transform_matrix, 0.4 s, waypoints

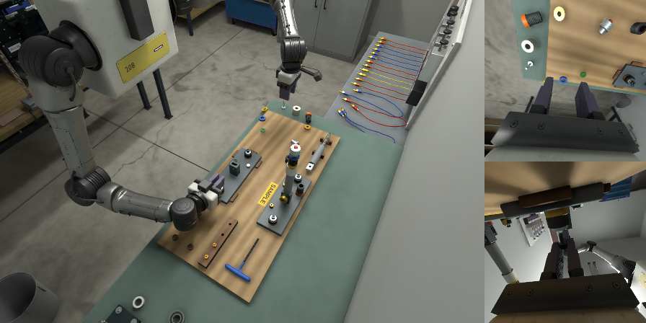R 393 -99 90, 1 98 -20, -100 2 0, 11. L 432 327 183, 0 0 -100, -1 -100 0, 40. Base. Camera 754 -534 865, -33 54 -77, 86 51 -1
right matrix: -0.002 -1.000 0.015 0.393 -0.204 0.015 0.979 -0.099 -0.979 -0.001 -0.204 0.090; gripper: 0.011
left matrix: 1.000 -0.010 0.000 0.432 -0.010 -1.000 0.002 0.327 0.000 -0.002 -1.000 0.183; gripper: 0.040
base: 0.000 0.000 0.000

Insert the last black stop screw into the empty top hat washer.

right matrix: -0.002 -1.000 0.015 0.392 -0.204 0.015 0.979 -0.099 -0.979 -0.001 -0.204 0.079; gripper: 0.000
left matrix: 1.000 -0.010 0.000 0.432 -0.010 -1.000 0.002 0.326 0.000 -0.002 -1.000 0.184
